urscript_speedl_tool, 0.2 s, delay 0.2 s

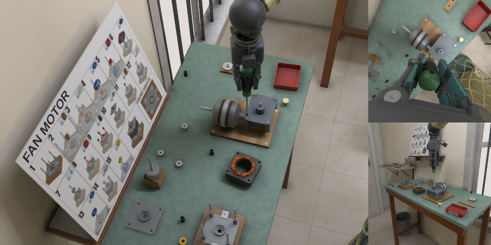R 74 1029 889, 0 100 -1, 100 0 4, 31. Camera 1278, -8 80 59, 100 9 0

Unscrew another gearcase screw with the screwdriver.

speedl(in_tool([-0.001, 0.005, 0.001, 0.01, -0.01, 1.91]), a=5)
rq_move(210)
